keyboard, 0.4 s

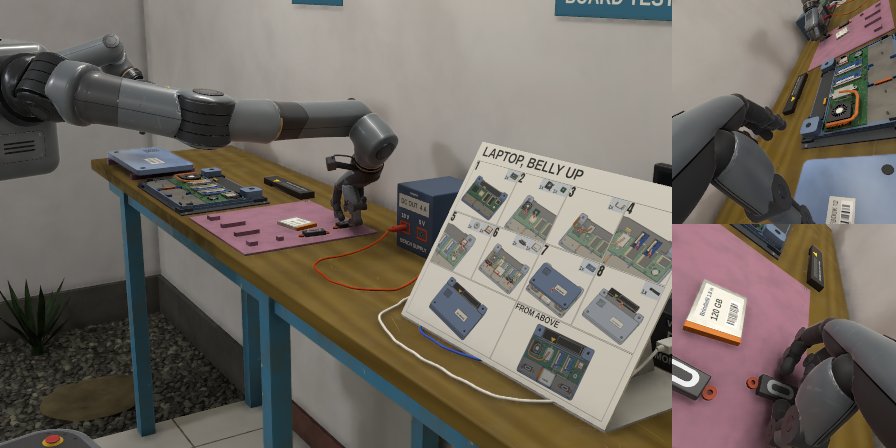R 24 485 1702, 0 100 0, -31 0 95, 14, tips 17 25 108, 26 68 109, 6 44 75, -13 40 67. L -469 367 2239, 24 97 -11, -87 26 42, 96, tips 17 13 122, 29 -106 123, 6 -107 125, -18 -107 121. Base. Camera 490, 0 27 96, 100 0 0

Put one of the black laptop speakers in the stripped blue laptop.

R> x7 thumb 0 5 0 index -1 -5 0
